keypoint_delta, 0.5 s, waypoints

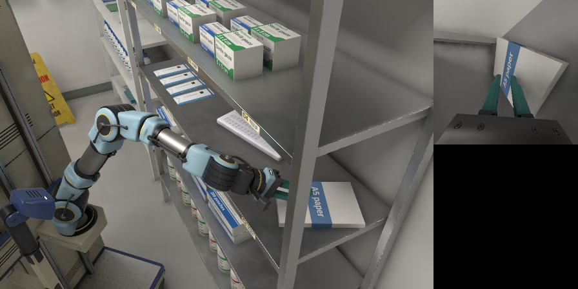R 200 673 634, 88 46 11, -46 89 -6, 21. Camera 1664, -3 62 79, 100 4 0

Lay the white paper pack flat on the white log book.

R428503499501499500495507499
